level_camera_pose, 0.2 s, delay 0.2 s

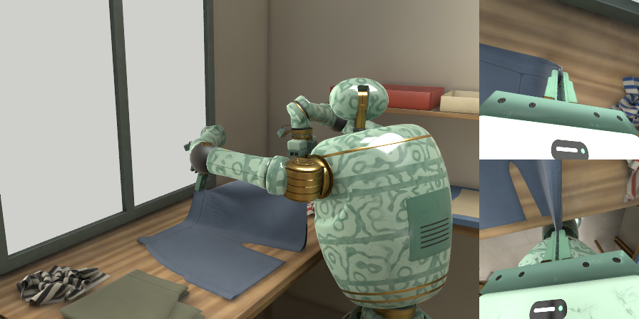R 202 453 1562, 6 100 -4, 56 0 83, 2. L -150 564 1796, -27 95 18, 56 0 83, 8. Base. Camera 685, 0 25 97, 100 1 0
R550613641506600496556500583002 L463641699473595518556500583008 B500500500

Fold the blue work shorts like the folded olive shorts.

R556613647507600496557499582001 L469641707473595519558500582004 B491525508
